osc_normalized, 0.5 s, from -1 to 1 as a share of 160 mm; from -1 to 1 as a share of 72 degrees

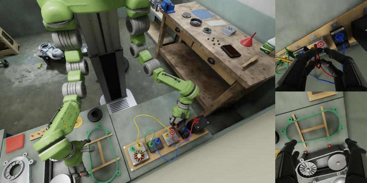R 611 -301 160, 7 5 -100, 97 -23 6, 126, tips 18 -74 147, 18 74 147, -18 74 147, -18 -74 147. L 647 211 117, 36 -23 -90, 52 85 0, 2, tips 18 15 146, 18 -4 147, -18 -8 147, -18 5 148. Base. Camera 763 -110 830, -50 24 -83, 40 92 3

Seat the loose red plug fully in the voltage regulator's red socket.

[0.000, 0.000, 0.000, 0.000, 0.000, 0.000, -1.00, 0.000, 0.000, 0.000, 0.000, 0.000, 0.000, 0.000, 0.000, 0.000, 0.000, 0.000, 0.000, 0.002, -0.005, 0.027, 0.000, 0.000, 0.000, 1.00, 0.000, -0.182, -0.094, 0.000, 0.243, -0.186, 0.000, 0.242, -0.181, 0.000, -0.239, -0.196, 0.000, 0.000, 0.000]
